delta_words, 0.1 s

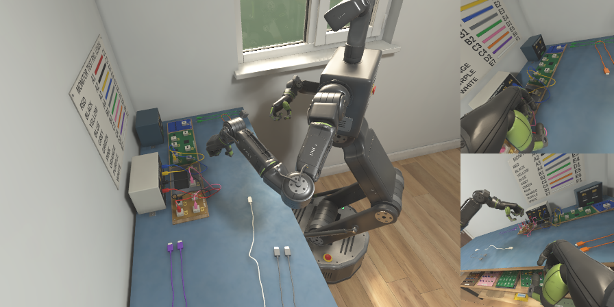R 184 765 1118, 9 50 -86, -99 0 -11, 9, tips 18 30 106, 18 64 108, 7 43 74, -10 40 66, -21 39 59. L -95 737 869, 11 98 15, 86 -2 -50, 15, tips 18 -25 107, 18 -68 108, 6 -43 74, -10 -40 66, -22 -39 59. Base. Camera 898, -6 65 76, 100 9 0

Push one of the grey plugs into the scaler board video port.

R right 0 open 1t500499500i500500500m500500500r500500499l500500500 L right 10 up 13 near 3 tipaway 6 ccw 1 tipright 3 open 1t500500500m499499500r500500499l501500499 B500500500
